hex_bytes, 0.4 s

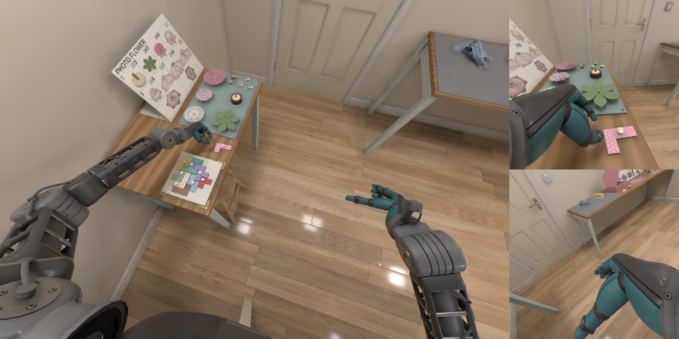R 323 529 147, -45 69 56, 89 30 35, 96, tips 15 -12 123, 21 106 124, 4 106 125, -13 107 122. L -212 733 464, 52 85 -3, -8 1 -100, 11, tips 15 -29 124, 15 -65 125, 7 -43 73, -10 -40 66. Base. Camera 1576, 0 92 39, 100 0 0

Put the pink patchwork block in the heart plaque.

80080080080080080000080080080080080080080080080080080080080A7CB8097EF7FF81BE32800800800800800800800800800800800800800800800
